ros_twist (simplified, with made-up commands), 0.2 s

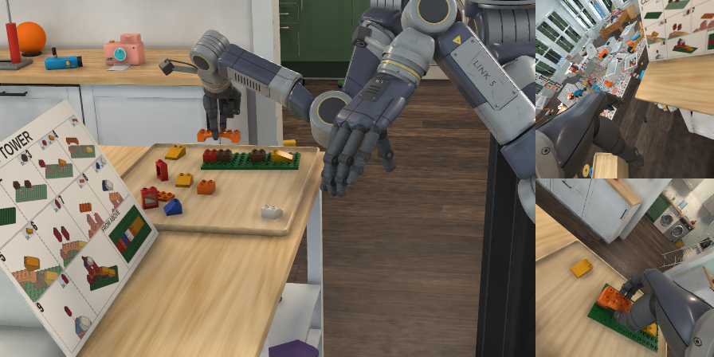R 454 -382 87, 1 0 -100, -33 -94 0, 25, tips 15 26 124, 24 67 125, 6 66 125, -10 41 57, -22 41 52. L 368 345 232, 0 0 -100, -91 -42 0, 96, tips 15 12 123, 21 -106 124, 4 -106 125, -13 -107 122, -28 -104 102. Base. Camera 714 1312 617, -20 -91 -36, -97 23 -4

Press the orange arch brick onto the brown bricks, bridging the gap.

right_twist: {linear: {x: -0.126, y: 0.004, z: -0.038}, angular: {x: 0.01, y: 0.00, z: 0.03}}
right_gripper: {position: 0.010}
right_thumb: {thumb_x: 0.000, thumb_y: 0.000, thumb_z: 0.000}
right_index: {index_x: 0.000, index_y: 0.000, index_z: 0.000}
right_middle: {middle_x: 0.000, middle_y: 0.000, middle_z: 0.000}
right_ring: {ring_x: 0.002, ring_y: 0.005, ring_z: -0.005}
right_little: {little_x: -0.003, little_y: 0.006, little_z: -0.005}
left_twist: {linear: {x: 0.000, y: 0.000, z: 0.000}, angular: {x: 0.00, y: 0.00, z: 0.00}}
left_gripper: {position: 0.096}
left_thumb: {thumb_x: 0.000, thumb_y: 0.000, thumb_z: 0.000}
left_index: {index_x: 0.000, index_y: 0.000, index_z: 0.000}
left_middle: {middle_x: 0.000, middle_y: 0.000, middle_z: 0.000}
left_ring: {ring_x: 0.000, ring_y: 0.000, ring_z: 0.000}
left_little: {little_x: 0.000, little_y: 0.000, little_z: 0.000}
cmd_vel: {linear: {x: 0.000, y: 0.000}, angular: {z: 0.00}}
